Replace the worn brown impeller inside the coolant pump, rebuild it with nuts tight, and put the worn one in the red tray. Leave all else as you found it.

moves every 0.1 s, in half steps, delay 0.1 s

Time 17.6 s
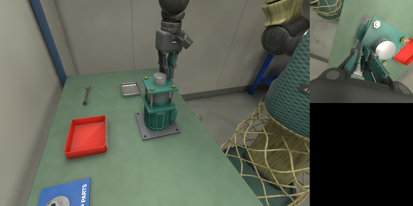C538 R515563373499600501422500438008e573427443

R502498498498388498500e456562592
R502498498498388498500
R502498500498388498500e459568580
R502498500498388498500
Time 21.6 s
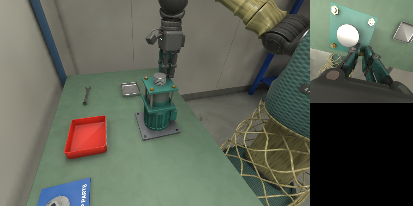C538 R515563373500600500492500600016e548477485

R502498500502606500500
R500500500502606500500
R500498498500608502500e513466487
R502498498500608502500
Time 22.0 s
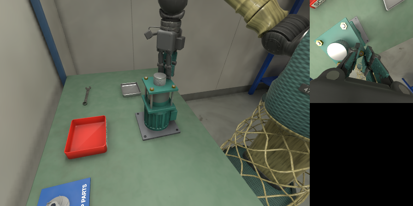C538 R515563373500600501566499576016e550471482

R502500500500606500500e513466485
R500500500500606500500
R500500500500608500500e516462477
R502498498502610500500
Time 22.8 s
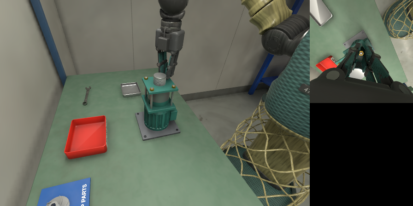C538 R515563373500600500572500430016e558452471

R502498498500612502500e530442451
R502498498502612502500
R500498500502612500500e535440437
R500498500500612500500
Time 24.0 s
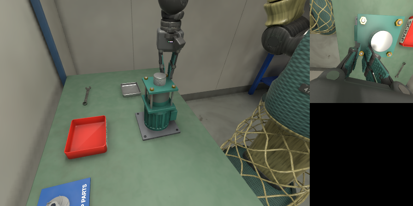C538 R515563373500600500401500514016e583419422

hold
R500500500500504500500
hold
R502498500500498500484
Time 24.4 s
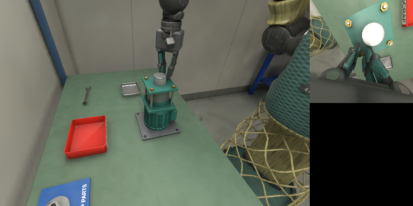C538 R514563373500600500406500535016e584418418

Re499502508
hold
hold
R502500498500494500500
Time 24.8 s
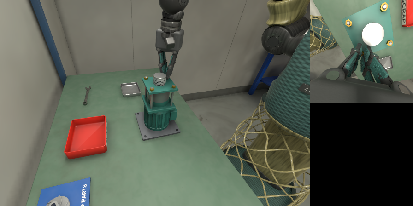C538 R515563373500600500406500534008e584418419

R502500500500458500500
R502500500500416498500e468524577
R502500500500392498500e456536602
R502500500500388498500
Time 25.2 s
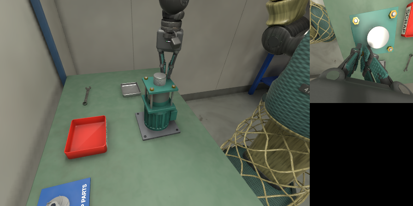C538 R515563373500600501400500494008e579422431

R502500500498386498500e452548602
R502500500498386498500e451556605
R502500500498386498500e452562596
R502500500498388498500e455564588
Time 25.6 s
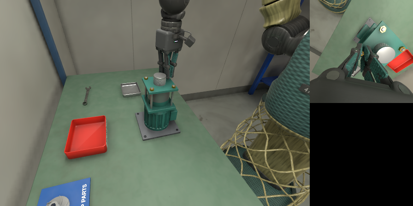C538 R515563373499600501438501421008e570432451

R502500498500388498500e457566580
R502500498500388498500
R500500500498388498500e463566565
R500498500498388498500e465566561
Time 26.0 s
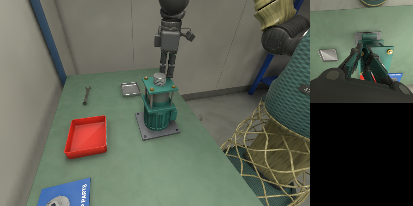C538 R515563373500600501518501402008e561445466

R500498500498390498500e468564553
R500498500500388498500
R502498500500388500500e475556538
R502498500498388500500
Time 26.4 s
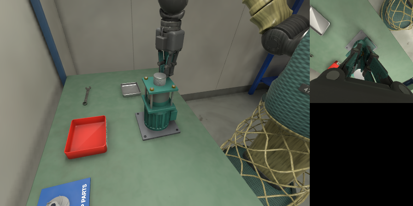C538 R515563373500600501585501447008e555458475

R500498500498390498500e478550530
R500498500500392500500
R500498500500394500500e484542521
R500498500500394500500
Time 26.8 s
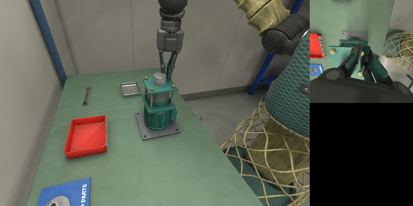C538 R515563373500600501597500526008e551468481

R500498500498394500500e485540515
R500498500500394500500
R500498500500392500500e487534515
R500498500500392500500
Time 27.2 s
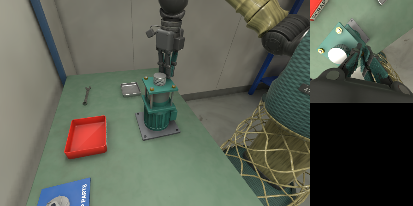C538 R515563373500600501549499587008e548475484

R500498500498394498500
R500498500500394498500e491530511
R500498500500394500500
R500498500500394500500
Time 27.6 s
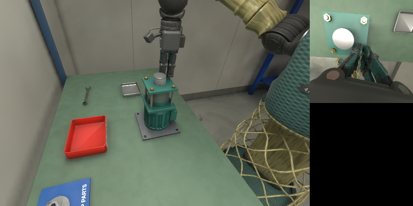C538 R515563373500600501472499596008e546481486

R500498500500394500500e493522507
R500498498500392500500
R500498500500406500500
R500498500500446500500
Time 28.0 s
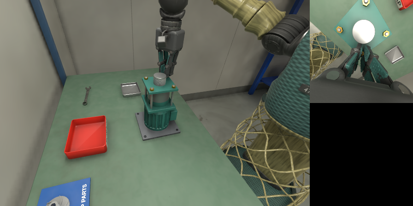C538 R515563373500600501412499548008e545485487

hold
R500498500500498500500
hold
hold
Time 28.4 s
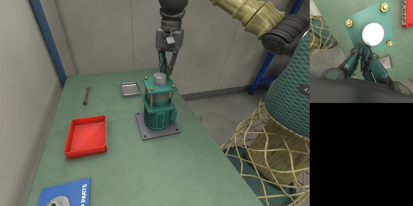C538 R515563373500600501406500534008e545486487

R500498500500502500510
R500498500500502500508
hold
R502500498
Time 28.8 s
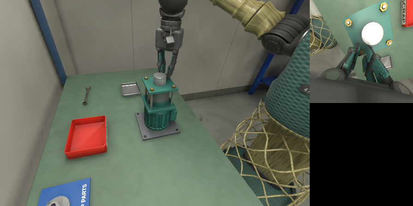C538 R514563373500600501406500534016e545486488

R502500498500512500500
R502500498500552500500e500496498
R502500498500590500500
R502500498500604500500
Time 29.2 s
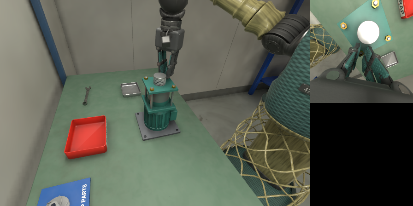C538 R515563373500600501424500565016e545484487

R502498500500606500500e507478493
R500498500500608500500
R500500500500608500500e507478491
R500498500502606500500
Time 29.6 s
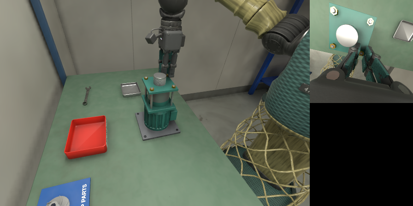C538 R515563373500600500494500600016e547479486

R502498498502606500500e509472489
R502498498500608502500
R502500500500608502500e513470491
R500498500500606500500
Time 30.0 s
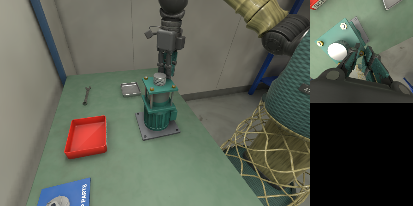C538 R515563373500600500567500574016e550472483

R500500498500606500500e513466485
R500500498502608500500
R502498500502606500500e514462481
R502498500500608500500
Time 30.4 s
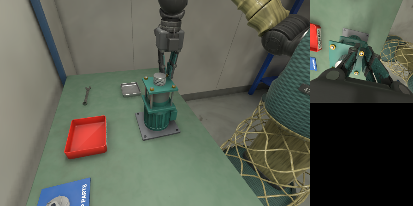C538 R515563373500600501600500504016e553465479

R502500500500610500500e520456476
R500500500500610500500e522452470
R500498498502612500500e523448466
R502498498502612500500e525446460
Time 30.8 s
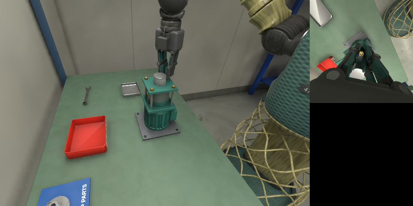C538 R515563373500600501571500429016e557454473

R502498498500612502500e528444455
R500498498500612502500
R500498500500612500500e533440445
R502498500500612500500e533444441
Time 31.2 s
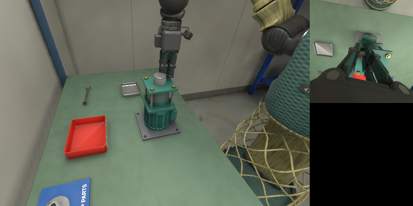C538 R515563373500600501494500400016e564442462

R502500500500612500500
R500500500502612500500e540442422
R500498498502612500500
R500498498500612500500e541448414
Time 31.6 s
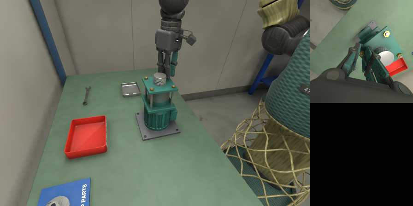C538 R515563373500600501422501437016e572429446

R500498500500612502500e541452412
R502500500502612500500
R502500498502610500500e540466404
R500500498500586502500
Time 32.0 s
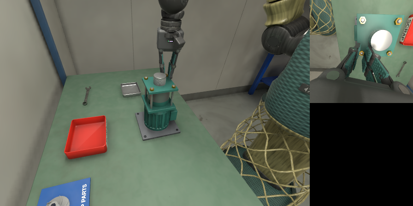C538 R515562373500600501401500517016e581420426

R500500500500542502500
R500500502500510500500
R500500500
hold
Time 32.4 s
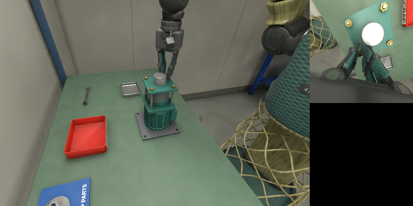C538 R514563373500600501406500535016e583419421

R502498500500498500484
hold
hold
hold
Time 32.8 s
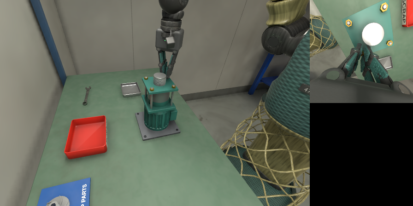C538 R514562373500600501406500534008e583419422

R502500500500474500500
R502500500500428500500e473520564
R502500500500394500500
R502500500498384498500e453544606
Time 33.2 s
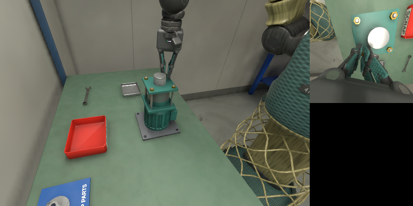C538 R515562373499600501401499489008e579422432

R502500500500382498500e449554611
R502498500500384498500
R502498498498382498500e452564596
R502498498498382498500
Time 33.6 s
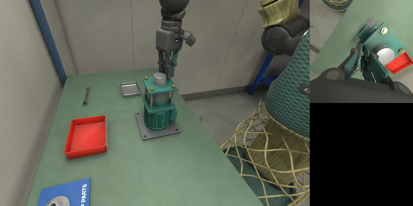C538 R515562373499600502444501417008e569433452

R502498498498382498500e457570582
R502498500500384498500e458572576
R502498500498386498500
R502498500498386498500e467564555
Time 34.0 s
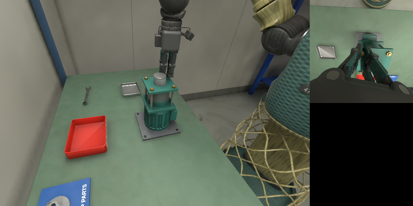C538 R515563373500600501527501404008e561447468

R502498498500388498500e468562547
R502498498500390500500
R502498498498390500500e477554536
R502498500500388498500
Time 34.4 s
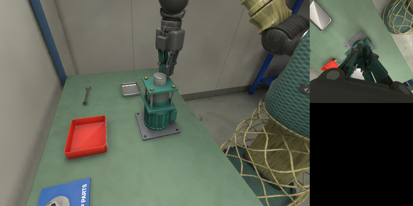C538 R515563373499600501589501455008e555459476

R502498500500388498500e478550528
R502498500498390500500
R502498500498394500500e486542523
R502498498500394500500
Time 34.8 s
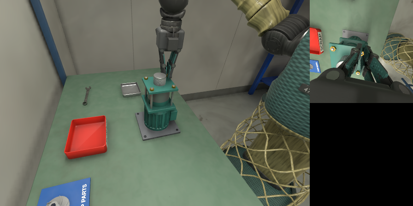C538 R515563373499600500594500535008e551469482

R502498498500394498500e485536513
R502498498500394498500
R502498500500394500500e489532513
R502498500500394500500
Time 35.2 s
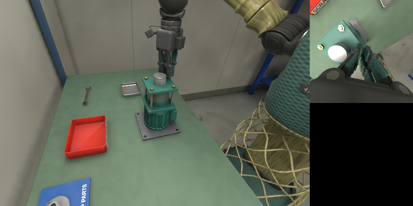C538 R515563373500600501541499591008e548476484

R502498500500394500500e489530511
R502498498500394500500
R500498498500394498500
R500498500500394498500e493528509
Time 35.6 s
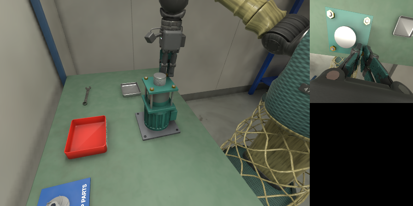C538 R515562373500600501464499593008e546481486

R502498500498394500500
R502496500498402500500
R502486500500438500500
R502478498500478500500
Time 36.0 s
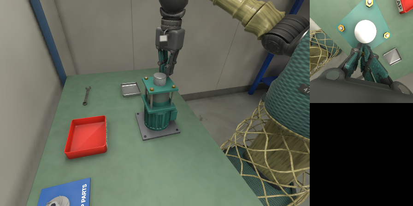C538 R515561373500600500414500552008e546485488

R500484498500496500500
R500494500
hold
hold
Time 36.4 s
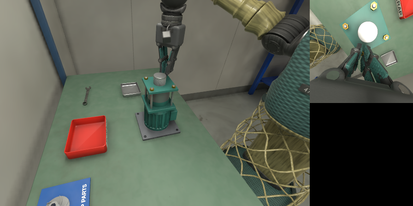C538 R515559373500600500413500550008e546484488

hold
hold
hold
R500498500
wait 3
R498478504500528500500e504496504
R493460513500558500500e513488509
